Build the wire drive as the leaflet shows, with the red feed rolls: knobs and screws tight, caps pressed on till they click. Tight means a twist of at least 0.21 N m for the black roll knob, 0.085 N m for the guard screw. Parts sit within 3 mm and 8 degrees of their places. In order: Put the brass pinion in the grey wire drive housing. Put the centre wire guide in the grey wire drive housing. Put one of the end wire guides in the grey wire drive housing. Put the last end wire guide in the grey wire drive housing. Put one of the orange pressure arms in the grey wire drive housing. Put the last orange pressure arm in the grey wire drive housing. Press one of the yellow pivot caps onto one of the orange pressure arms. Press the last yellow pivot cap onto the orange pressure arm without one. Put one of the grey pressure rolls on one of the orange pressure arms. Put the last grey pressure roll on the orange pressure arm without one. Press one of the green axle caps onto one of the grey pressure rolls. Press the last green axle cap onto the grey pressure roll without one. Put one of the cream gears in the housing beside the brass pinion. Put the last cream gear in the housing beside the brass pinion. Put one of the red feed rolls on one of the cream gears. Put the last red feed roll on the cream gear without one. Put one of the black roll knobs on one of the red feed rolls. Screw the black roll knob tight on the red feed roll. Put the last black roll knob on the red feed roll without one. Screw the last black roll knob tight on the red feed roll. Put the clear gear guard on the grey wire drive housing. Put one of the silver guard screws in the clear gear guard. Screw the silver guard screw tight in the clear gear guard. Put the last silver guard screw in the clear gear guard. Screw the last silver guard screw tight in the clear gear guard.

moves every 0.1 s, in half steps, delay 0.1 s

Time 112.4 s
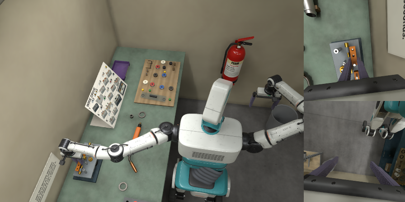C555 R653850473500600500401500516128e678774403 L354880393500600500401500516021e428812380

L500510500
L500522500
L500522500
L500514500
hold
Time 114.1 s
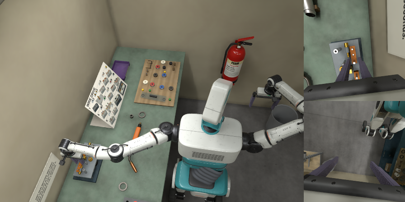C555 R653850473500600500401500516128e678774403 L354872393500600500401500516031e428811380

L518416527500496500500e510452497
L537452562500490500500e516462483
L553486590500486500500e515476480
L562506605502486499500
L567516610502484499500
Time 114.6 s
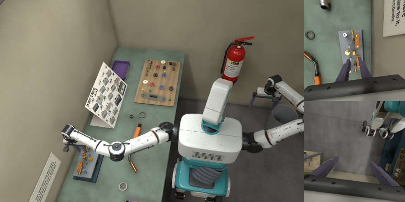C555 R653850473500600500401500516128e678774403 L365864412499600500400499507031e432802377

L567518612501484497500
L566518613501484497500
L566520613502484499500
L566518613502484499500
L566518613502486499500
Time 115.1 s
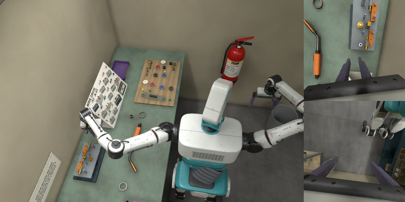C555 R653850473500600500401500516128e678774403 L383869443499600499400499491031e429801383

L566518613502486499500
L565518611502484499500
L567518610501484497500
L567518610502484499500
L565516611502484499500
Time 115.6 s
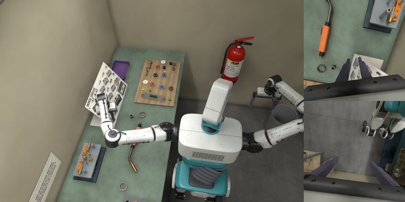C555 R653850473500600500401500516128e678774403 L402874474499600499403499477031e422804402

L565516611502484499500
L565518611502484499500
L565518611502484499500
L565518611500486500500
L565518611501486502500
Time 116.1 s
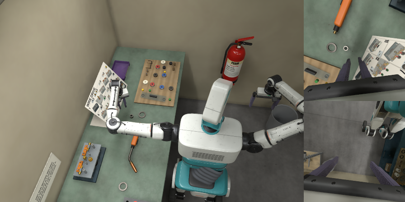C555 R653850473500600500401500516128e678774403 L422879508500600499408500461031e421818431

L565518611503484501500e534556608
L565516611503484501500e548544608
L566516613501486502500e562532610
L566518613501486502500
L563518607503486501500
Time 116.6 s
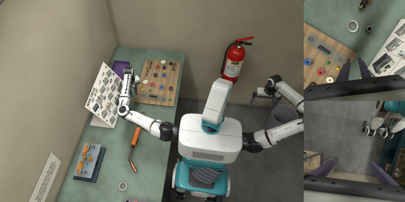C555 R653850473500600500401500516128e678774403 L440884539500600499415500447031e437829463

L558518601503486501500
L543526579503488501500
L525538548
L509534522
L499518507503500501500
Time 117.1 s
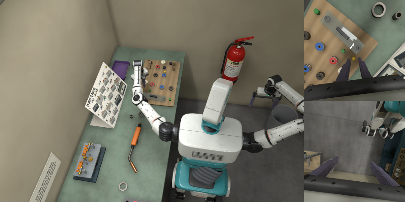C555 R653850473500600500401500516128e678773403 L449892554500600500419500442031e455830479

hold
L498500501
hold
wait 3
L499500503
hold
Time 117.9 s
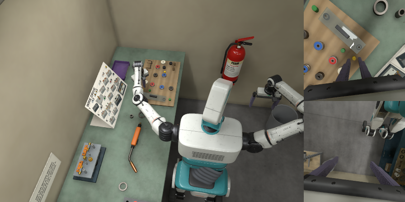C555 R653850473500600500401500516128e678774403 L448892554500600500419500441031e455830479

hold
hold
L502514499
L502528499
L502532499
